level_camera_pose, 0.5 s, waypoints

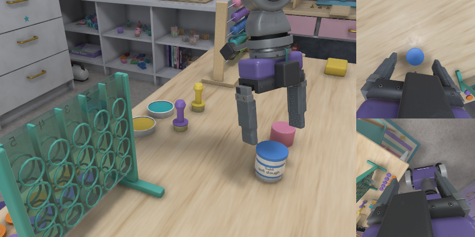R -411 127 158, 0 100 0, -95 0 -31, 94. L 159 288 462, 12 97 -23, -88 0 -47, 94. Camera 387, -1 50 87, 100 1 0
R397532290500600500405500469094 L540572365512597477412500453094

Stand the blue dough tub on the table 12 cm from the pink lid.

L539563367512597478412500453094
